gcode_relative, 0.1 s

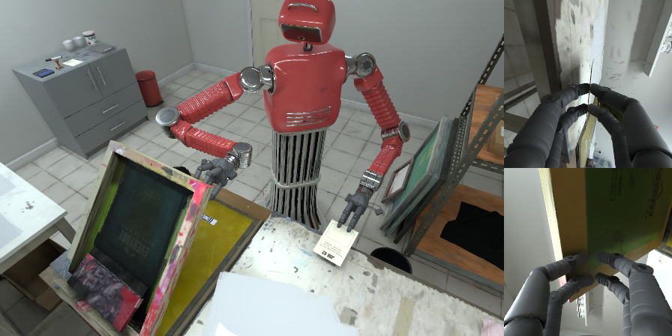R 506 -505 338, 70 -70 16, 12 -11 -99, 10, tips 18 -6 140, 18 20 143, -18 18 143, -18 1 137. L 565 -11 60, 62 -74 -27, 19 -19 96, 0, tips 18 8 145, 18 -3 146, -18 -5 146, -18 6 146. Camera 1097 -434 946, -72 12 -68, 21 98 -5

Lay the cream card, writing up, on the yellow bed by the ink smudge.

T1 G91 G1 X-5.2 Y5.3 Z-10.5 A2.6 B3.0 C0.1 S16.1
T1 M100 (thumb) 0.0 -4.9 1.8
T1 M100 (index) 0.0 5.4 1.6
T1 M100 (middle) 0.0 4.6 2.6
T1 M100 (ring) 0.0 -6.4 3.0
T2 G91 G1 X-5.0 Y-10.3 Z5.8 A-0.3 B0.0 C-1.3 S0.0
